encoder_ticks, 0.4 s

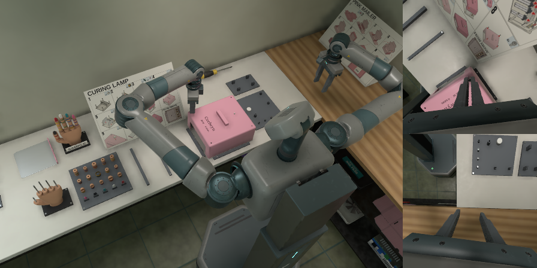R joints 99 89 -80 121 -80 105 -50, 399 -521 188, 0 0 -100, 99 -12 0, 60. L joints 103 27 -99 105 -79 84 140, 571 84 136, 0 0 -100, 89 -45 0, 8. Torso joints 626. Base. Camera -354 589 1464, 49 -30 -82, -47 -88 4
3169,3065,1137,3422,1134,3247,1474,60,3223,2354,917,3239,1145,3000,3636,8,626,0,0,2048

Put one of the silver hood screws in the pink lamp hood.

3169,3065,1137,3422,1134,3247,1474,60,3213,2354,912,3240,1134,2993,3637,0,626,0,0,2048
